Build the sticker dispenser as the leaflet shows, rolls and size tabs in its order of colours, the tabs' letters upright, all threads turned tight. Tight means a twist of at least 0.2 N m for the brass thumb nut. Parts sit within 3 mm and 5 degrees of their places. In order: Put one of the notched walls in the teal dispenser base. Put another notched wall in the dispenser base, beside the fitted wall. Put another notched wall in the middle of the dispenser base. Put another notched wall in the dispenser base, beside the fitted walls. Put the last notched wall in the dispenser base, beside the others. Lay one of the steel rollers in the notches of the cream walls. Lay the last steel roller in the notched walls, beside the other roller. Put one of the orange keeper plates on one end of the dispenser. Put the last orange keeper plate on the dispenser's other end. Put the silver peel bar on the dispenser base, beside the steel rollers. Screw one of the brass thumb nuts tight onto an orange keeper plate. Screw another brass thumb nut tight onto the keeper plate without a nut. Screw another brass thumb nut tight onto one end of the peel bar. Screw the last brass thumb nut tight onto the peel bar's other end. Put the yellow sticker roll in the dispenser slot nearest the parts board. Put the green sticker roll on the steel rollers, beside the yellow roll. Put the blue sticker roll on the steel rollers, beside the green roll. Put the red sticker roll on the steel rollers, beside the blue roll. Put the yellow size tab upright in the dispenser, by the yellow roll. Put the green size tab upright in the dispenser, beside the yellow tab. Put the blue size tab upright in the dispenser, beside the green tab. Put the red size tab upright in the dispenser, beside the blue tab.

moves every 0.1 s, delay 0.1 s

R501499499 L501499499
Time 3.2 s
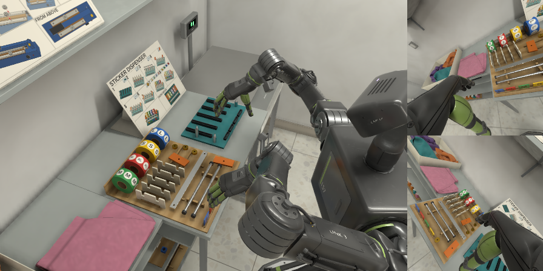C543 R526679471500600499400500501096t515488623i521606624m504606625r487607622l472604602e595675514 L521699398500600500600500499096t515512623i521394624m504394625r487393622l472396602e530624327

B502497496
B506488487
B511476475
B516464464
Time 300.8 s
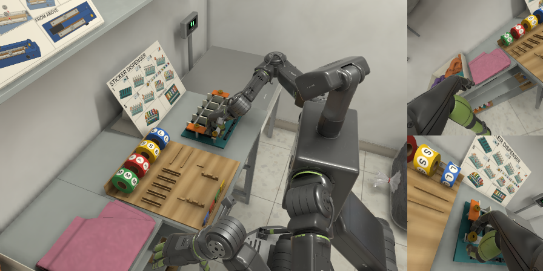C543 R514737511502600502418500557032t516524624i524570626m507572625r490541565l479539559e580679557 L488693344500600500595500469096t515512623i521394624m504394625r487393622l472396602e556691299

R500496502500452500500i500499500l500500501e547494511
R500496502499453501500m499496500e539489507 Le501499500
R500496501499456501500e528485503 Le501500500
R499496501500460501500e516488501
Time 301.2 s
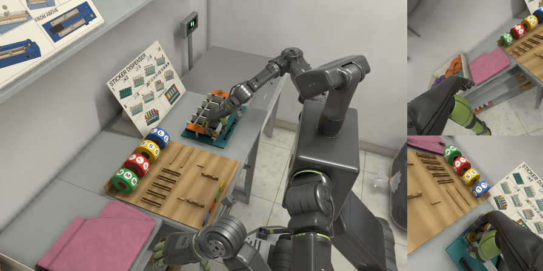C543 R514736511502600502402503483031t516524624i524569626m506571626r490541566l478539560e596674560 L488693345500600500595500469096t515512623i521394624m504394625r487393622l472396602e556691299

R499497502500463501500m500498500e506494499
R499499502500465500500
R498499502500465500500
R499499501500464500500
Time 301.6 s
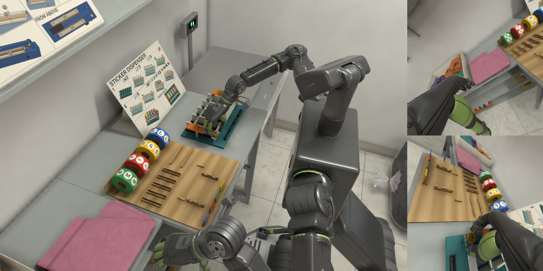C543 R514736512502600503425504434030t516524624i524569626m506569626r490541566l478539560e596673560 L488693345500600500595500469096t515512623i521394624m504394625r487393622l472396602e556691299

R499499501499463500500
R499499500500459500500
R500500500500453500500e465501493
R500500500500449500500
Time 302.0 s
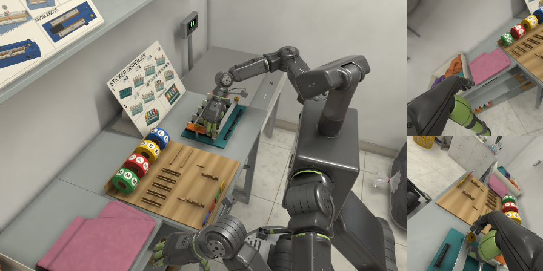C543 R514736512502600502473503404030t516524624i524569626m506569626r490541566l478539560e585674558 L488693345500600500595500469096t515512623i521394624m504394625r487393622l472396602e556691299

R499500499500448500500
R500501499500447499500e453502482
R501502499501447499500
R500502500501447499500e458499477
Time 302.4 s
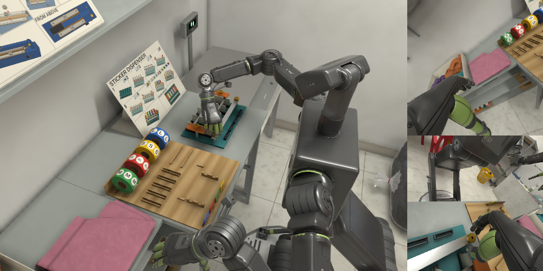C543 R513736511502600501550500413030t516524624i524569626m506569626r490541566l478539560e566675551 L488693345500600500595500469096t515512623i521394624m504394625r487393622l472396602e556691299

R501504500501447499500t499502501i500495500m500496500
R501504500501456500500t499510501i500494500m500494500
R500503501502468500500i500493500e482496486
R500501502501481500500t500506500i500494500m500494500
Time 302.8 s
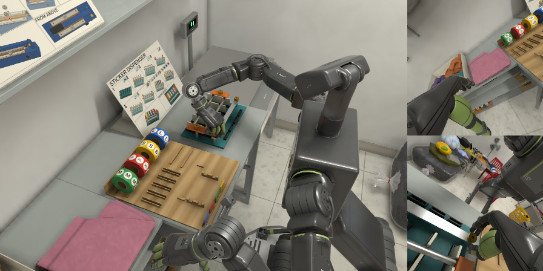C543 R513737511502600502594499466019t515531625i525564626m506564626r490541566l478539560e554675543 L488693345500600500595500469096t515512623i521394624m504394625r487393622l472396602e556691299

Rt501503499i499496499m500498499
R501500501501499500500t501506497i498495498m500496498r500500499l500500499
Rt501510496i498494497m500495497r500500497l501500497
R500500501500501500500t500508497i499495498m500497498
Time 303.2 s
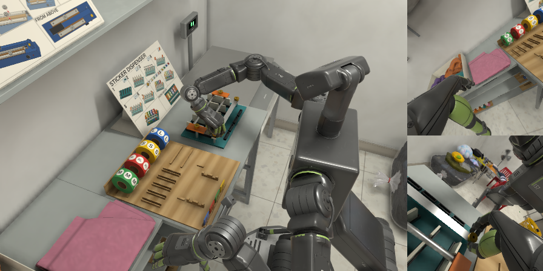C543 R513737511502600503595499468017t515531624i524563626m506563625r490541565l479539558e553674542 L488693345500600500595500469096t515512623i521394624m504394625r487393622l472396602e556691299

R500499501500509500500m500497499r500500497l501501497
R501499501500521501500r500500497l501501497
R501498502500535501500t501507499
R501498502500546501500r500500497l500500498e528499519
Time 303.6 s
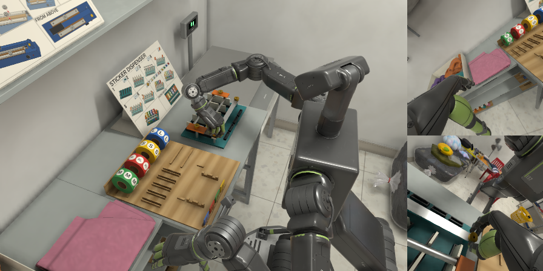C543 R513738511502600503581500441017t514531624i524564625m506564625r490541561l479540555e557676546 L488693345500600500595500469096t515512623i521394624m504394625r487393622l472396602e556691299

R501498502500551501500i499494498m500495498l500500498
R501497502499553501500t502508498r500501497l500500498
R501497502499553501500t502510497i499493498m500494498l500501498e544499520
R501497502499553502500r500501498
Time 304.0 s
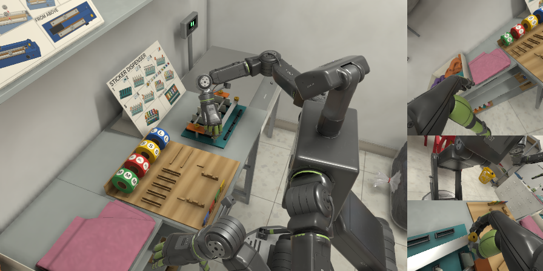C543 R513738511503600503514502401017t514532624i525564625m506564625r490541558l479540552e574675555 L488693345500600500595500469096t515512623i521394624m504394625r487393622l472396602e556691299

R501497502500552502500
R501497501500551501500i498492498r499501499l500501499
R501497501499545501500e534493506
R501497501499539502500
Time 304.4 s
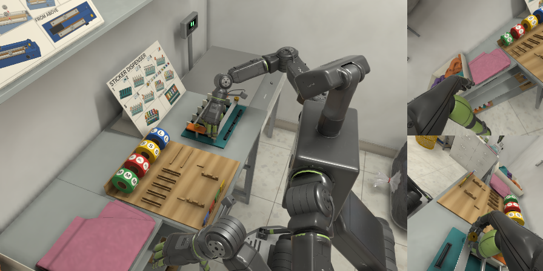C543 R514738511503600502437503422016t514533624i525564626m506564626r490542557l478542551e592674559 L488693345500600500595500469096t515512623i521394624m504394625r487393622l472396602e556691299

R501497500500536501500
R501497500500535501500
R501498500500534501500
R501498499500534501500e502506501
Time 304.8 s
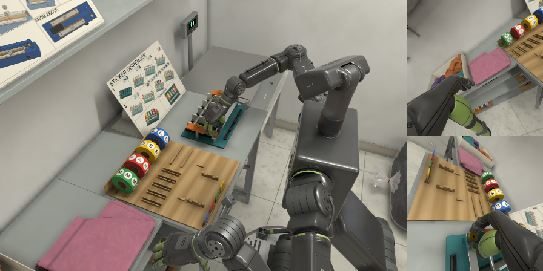C543 R514738511502600502406503465016t514532624i525564626m506564626r490542557l478542551e598673560 L488693345500600500595500469096t515512623i521394624m504394625r487393622l472396602e556691299

R502499499499536500500e496514501
R501499500499541500500
R501500500500545500500
R501500499500549500500t503508498m500493497r500501499
